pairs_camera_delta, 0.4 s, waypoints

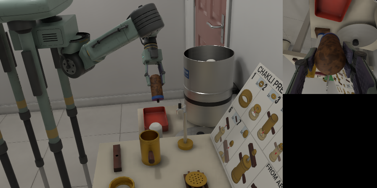R 63 -56 1275, 12 96 -25, 97 -6 22, 49. Base. Camera 744, -8 -89 -45

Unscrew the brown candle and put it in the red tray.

position x=-1 y=+117 z=+58 rotation rx=-7.4 ry=+13.9 rz=-2.5 grip=-9 | base forward=+0 left=+0 turn_left=+0.0
